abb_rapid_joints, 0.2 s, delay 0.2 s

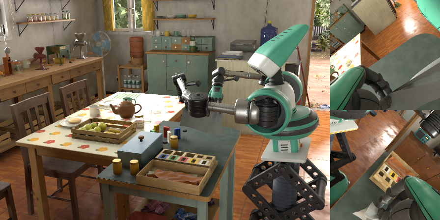R joints 92 70 -74 120 122 -76 -51, 372 -152 1023, 0 0 -100, -19 98 0, 0, tips 17 42 122, 25 53 126, 3 46 123, -10 43 56, -22 42 51. L joints 97 6 -79 62 101 -66 -27, 550 -130 1022, -1 0 -100, -17 99 0, 0, tips 18 -47 121, 24 -62 125, 6 -61 125, -10 -43 56, -22 -42 51. Torso joints 243. Base. Camera -196 1609 1594, 44 -85 -29, -89 -45 -2
T_ROB_R: MoveAbsJ [92.1,69.5,-74.3,119.7,122.3,-76.4,-51.4], vmax, fine, tool0;
T_ROB_R: g_MoveTo 0.0;
T_ROB_R: Set_thumb [16.8,42.5,122.1];
T_ROB_R: Set_index [25.0,52.7,125.8];
T_ROB_R: Set_middle [2.7,46.2,123.2];
T_ROB_R: Set_ring [-9.9,43.2,55.8];
T_ROB_R: Set_little [-21.8,41.8,50.9];
T_ROB_L: MoveAbsJ [97.1,5.8,-79.1,61.6,101.2,-66.4,-26.8], vmax, fine, tool0;
T_ROB_L: g_MoveTo 0.0;
T_ROB_L: Set_thumb [17.6,-47.1,121.0];
T_ROB_L: Set_index [24.1,-61.8,125.2];
T_ROB_L: Set_middle [5.9,-61.3,124.7];
T_ROB_L: Set_ring [-10.1,-43.4,55.8];
T_ROB_L: Set_little [-21.8,-41.8,50.8];
Set_torso [242.7];
Set_base [0.0,0.0,0.0];

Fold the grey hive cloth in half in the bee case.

T_ROB_R: MoveAbsJ [91.9,70.1,-74.3,119.6,122.5,-76.5,-52.1], vmax, fine, tool0;
T_ROB_R: Set_thumb [17.8,59.6,114.7];
T_ROB_R: Set_index [20.9,39.1,119.8];
T_ROB_R: Set_middle [4.8,39.0,118.9];
T_ROB_R: Set_ring [-10.0,43.4,55.6];
T_ROB_R: Set_little [-21.3,41.5,51.3];
T_ROB_L: MoveAbsJ [97.2,4.8,-79.2,60.5,101.2,-66.4,-27.0], vmax, fine, tool0;
T_ROB_L: Set_thumb [17.3,-59.1,115.8];
T_ROB_L: Set_index [22.2,-50.9,121.2];
T_ROB_L: Set_middle [5.6,-52.1,120.5];
T_ROB_L: Set_ring [-10.3,-43.7,55.6];
T_ROB_L: Set_little [-21.3,-41.5,51.3];
Set_base [-8.0,28.8,4.3];
